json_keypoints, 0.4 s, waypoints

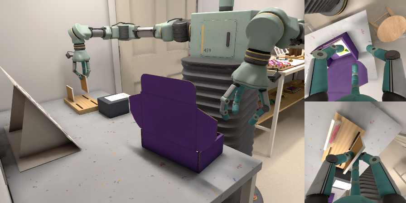R 372 -657 142, 0 0 -100, -97 26 0, 2, tips 0 -13 147, 5 5 146, -6 5 145. L 492 237 163, 7 -18 -98, 4 98 -17, 64, tips 0 40 147, 35 -20 147, -35 -20 147. Base. Camera 1099 415 416, -74 -59 -33, -62 79 -3
{"right": {"points": [371.6, -656.5, 261.5, 382.2, -659.4, 141.5, 361.0, -653.7, 141.5], "thumb": [0.0, -12.8, 146.6], "index": [4.9, 4.6, 145.7], "middle": [-5.9, 4.6, 145.3]}, "left": {"points": [484.3, 257.7, 281.4, 493.8, 278.0, 156.2, 490.8, 195.4, 170.8], "thumb": [0.0, 39.8, 147.0], "index": [34.5, -20.1, 146.7], "middle": [-34.7, -20.3, 146.8]}, "base": [0.0, 0.0, 0.000]}

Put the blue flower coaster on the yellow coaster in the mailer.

{"right": {"points": [399.2, -569.4, 304.4, 403.6, -570.5, 183.7, 378.1, -559.5, 185.8], "thumb": [0.0, 5.9, 136.2], "index": [-13.9, -8.3, 131.5], "middle": [12.9, -7.2, 131.4]}, "left": {"points": [484.4, 258.1, 281.2, 493.9, 278.1, 156.1, 490.9, 195.7, 170.7], "thumb": [0.0, 39.6, 147.0], "index": [34.4, -19.9, 146.3], "middle": [-35.3, -20.1, 146.7]}}
